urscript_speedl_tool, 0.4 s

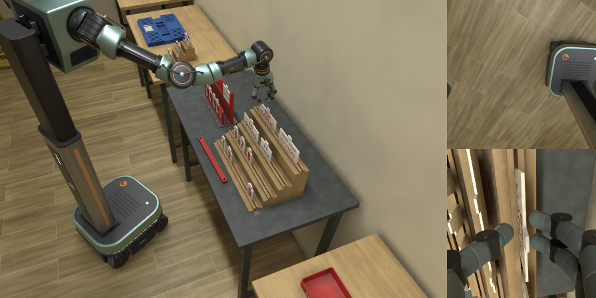R 171 889 1173, 13 99 6, 92 -14 36, 14, tips 0 -16 145, 12 15 147, -12 15 147. L -754 803 1833, 0 100 0, 76 0 -65, 126, tips 0 75 145, 12 -74 147, -12 -74 147. Base. Camera 1983, 0 71 70, 100 0 0

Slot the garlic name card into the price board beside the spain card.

speedl(in_tool([-0.065, 0.016, 0.020, 0.04, 0.01, 0.00]), a=5) # right
rq_move(227) # right
set_thumb([0.000, 0.000, 0.000]) # right
set_index([0.000, 0.000, 0.000]) # right
set_middle([0.000, 0.000, 0.000]) # right
speedl(in_tool([0.000, 0.000, 0.000, 0.00, 0.00, 0.00]), a=5) # left
rq_move(0) # left
set_thumb([0.000, 0.000, 0.000]) # left
set_index([0.000, 0.000, 0.000]) # left
set_middle([0.000, 0.000, 0.000]) # left
set_base([0.000, 0.000, 0.000])
